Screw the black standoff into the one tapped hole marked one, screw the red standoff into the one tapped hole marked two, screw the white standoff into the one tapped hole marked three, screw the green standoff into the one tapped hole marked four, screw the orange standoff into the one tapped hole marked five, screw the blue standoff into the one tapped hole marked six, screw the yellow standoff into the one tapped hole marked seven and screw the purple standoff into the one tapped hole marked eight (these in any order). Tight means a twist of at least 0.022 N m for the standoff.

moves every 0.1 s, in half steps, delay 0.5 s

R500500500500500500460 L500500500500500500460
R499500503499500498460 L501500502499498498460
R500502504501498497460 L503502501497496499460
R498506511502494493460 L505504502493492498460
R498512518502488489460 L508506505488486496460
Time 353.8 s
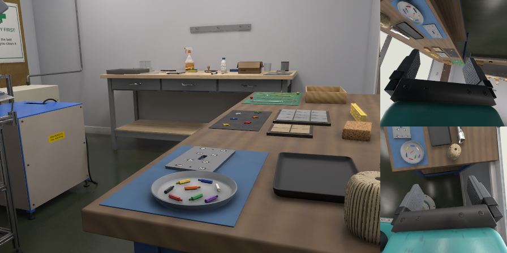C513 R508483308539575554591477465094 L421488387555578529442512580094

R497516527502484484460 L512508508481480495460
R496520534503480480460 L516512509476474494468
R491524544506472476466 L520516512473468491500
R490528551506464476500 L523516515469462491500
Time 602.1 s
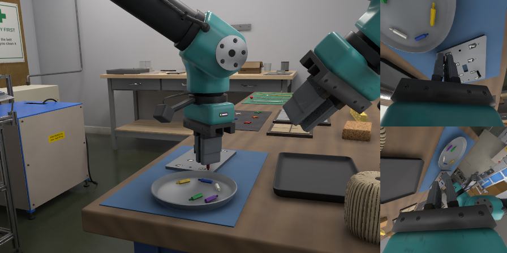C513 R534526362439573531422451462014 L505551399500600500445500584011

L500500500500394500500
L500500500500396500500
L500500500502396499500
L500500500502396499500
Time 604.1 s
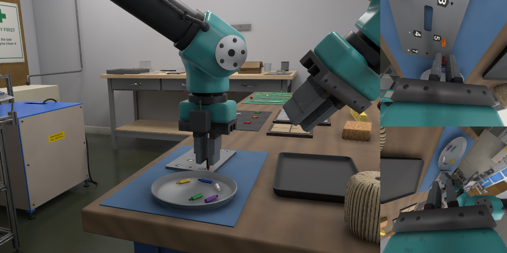C513 R534526362439573531422451462014 L505551399500600500595500470013

L500500500500394500500
L500500500500394500500
L500500500500414500500
L500500500502438499496
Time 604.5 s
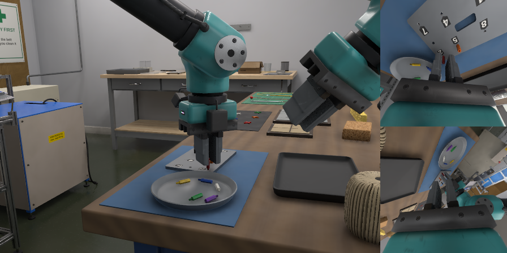C513 R534526362439573531422451462014 L505551399500600500588500548013

L500500500502478499500
L500500500500520500497
L500500500498558501497
L500500500500588500500
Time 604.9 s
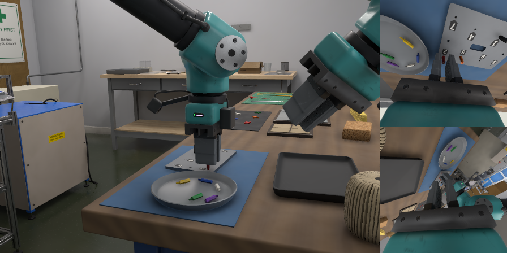C513 R534526362439573531422451462014 L505551399500600500527500596013

L500500500500602500500
L500500500500606500500
L500500500500606500500
L500500500500606500500
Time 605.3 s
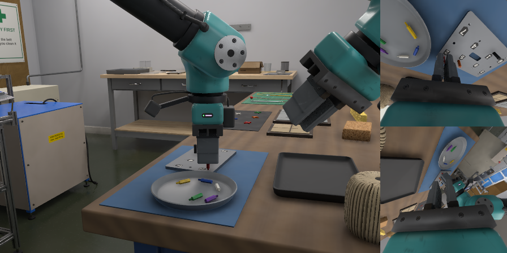C513 R534526362439573531422451462014 L505551399500600500509500600006

L500500500498604501500
L500500500498604501500
L500500500500604500500
L500500500500606500500
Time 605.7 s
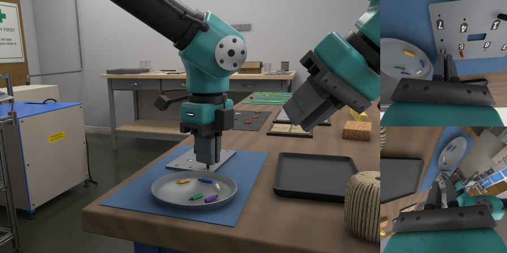C513 R534526362439573531422451462014 L505551399500600500572500569005

L500500500500604500500
L500500500500606500500
L500500500500606500500
L500500500500606500500
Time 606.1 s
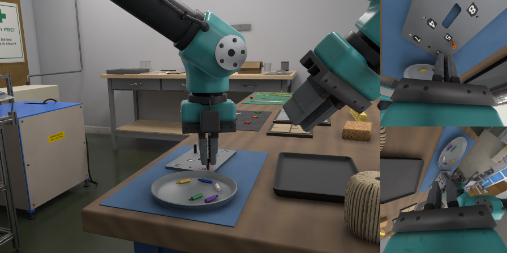C513 R534526362439573531422451462014 L505551399500600500600500507005

L500500500500604500500
L500500500500606500500
L500500500500604500500
L500500500500606500500
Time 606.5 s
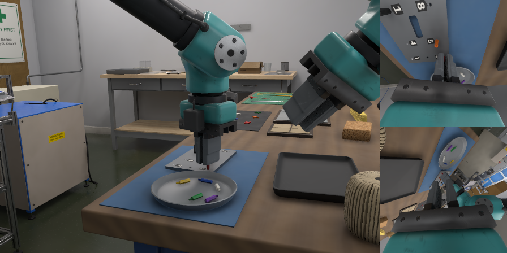C513 R534526362439573531422451462014 L505551399500600500575500433005

L500500500500606500500
L500500500500604500500
L500500500500604500500
L500500500500604500500
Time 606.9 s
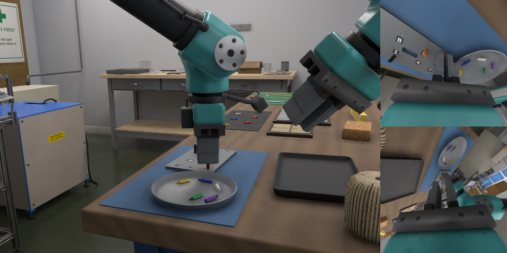C513 R534526362439573531422451462014 L505551399500600500494500400005

L500500500500604500500
L500500500500606500500
L500500500500606500500
L500500500500604500500
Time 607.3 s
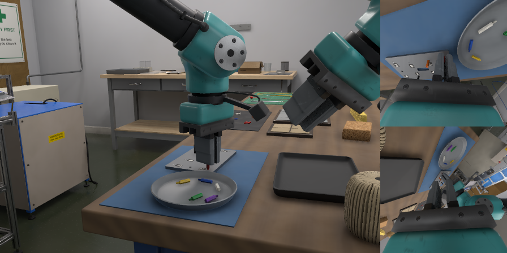C513 R534526362439573531422451462014 L505551399500600500424500435005

L500500500500606500500
L500500500500594500500
L500500500500570500500
L500500500500542500500
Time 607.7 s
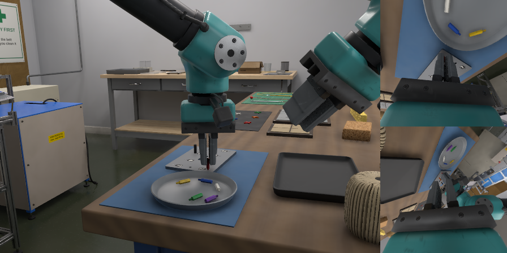C513 R534526362439573531422451462014 L505551399500600500400500509005

L500500500500518500500
hold
hold
L500500500500480500510
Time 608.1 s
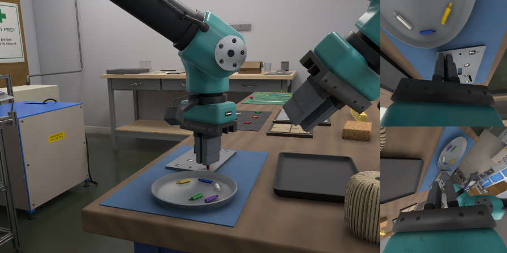C513 R534526362439573531422451462014 L505551399500600500434500575005

L500500500500458500508
L500500500500430500500
L500500500500406500500
L500500500500396500500
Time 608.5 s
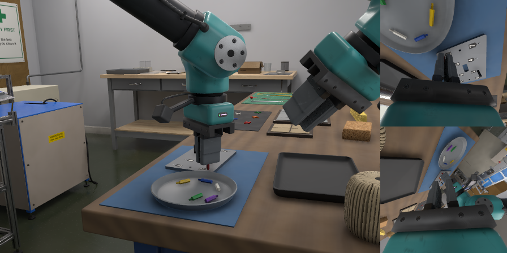C513 R534526362439573531422451462014 L505551399500600500450500587005

L500502500500396500500
L500500500500396500500
L500500500500394500500
L500500500500396500500
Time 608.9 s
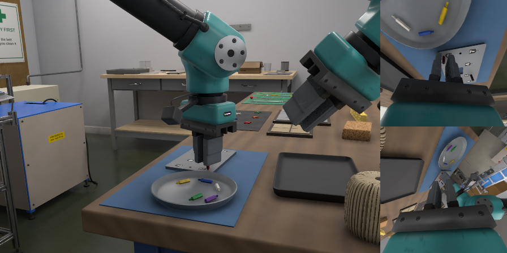C513 R534526362439573531422451462014 L505551399500600500426500568013

L500500500501394502500
L500500500501396502500
L500500500500396500500
L500500500502396499500
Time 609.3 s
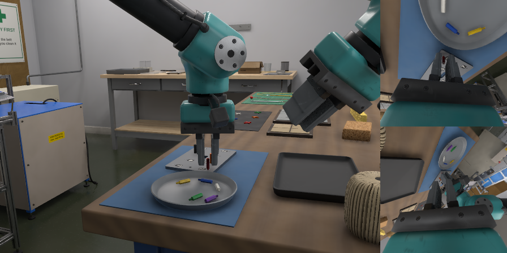C513 R534526362439573531422451462014 L505552399500600500400500505013

L500500500502394499500
L500500500500394500500
L500500500500394500500
L500500500500396500500
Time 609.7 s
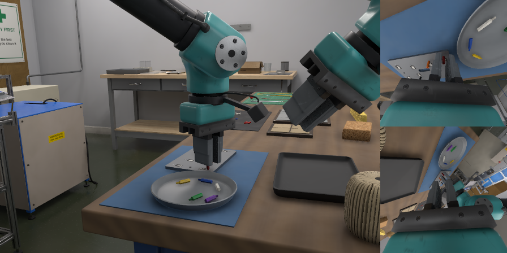C513 R534526362439573531422451462014 L505552399500600500427500432013

L500500500500396500500
L500500500500396500500
L500500500500396500500
L500500500502396499500
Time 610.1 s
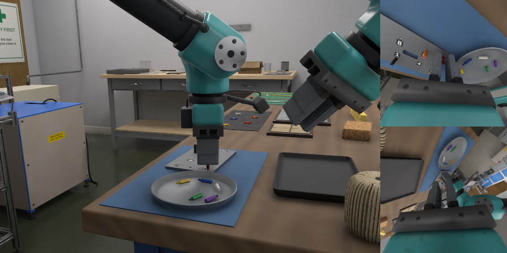C513 R534526362439573531422451462014 L505552399500600500507500400013

L500500500502396499500
L500500500500396500500
L500500500500394500500
L500500500500396500500
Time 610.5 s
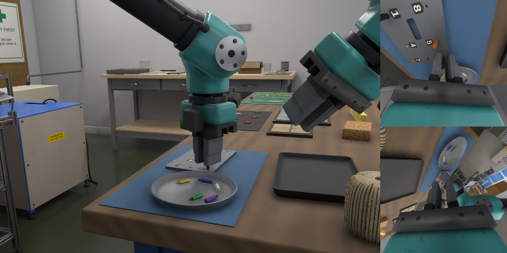C513 R534526362439573531422451462014 L505552399500600500577500436013

L500500500500396500500
L500500500502394499500
L500500500502396499500
L500500500500398500500
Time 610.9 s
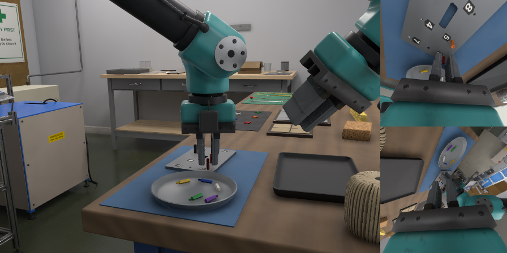C513 R534526362439573531422451462014 L505552399500600501600500500013

L500500500500414500500
L500500500500438500496
L500500500500478500500
L500500500500520500497
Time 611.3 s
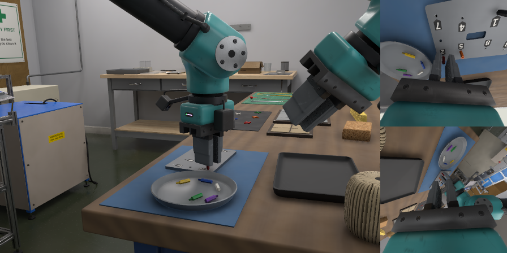C513 R534526362439573531422451462014 L505552399500600500569500572013

L500500500500558500497
L500500500500588500500
L500500500500602500500
L500500500500604500500
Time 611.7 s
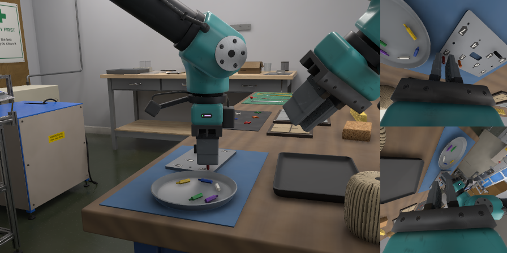C513 R534526362439573531422451462014 L505552399500600500508500600013

L500500500500606500504
L500500500498604501500
L500500500498606501500
L500500500500604500500
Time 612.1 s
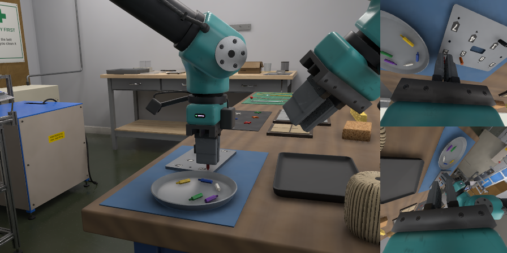C513 R534526362439573531422451462014 L505552399500600500540500592005

L500500500500604500500
L500500500500604500500
L500500500500606500500
L500500500500606500500
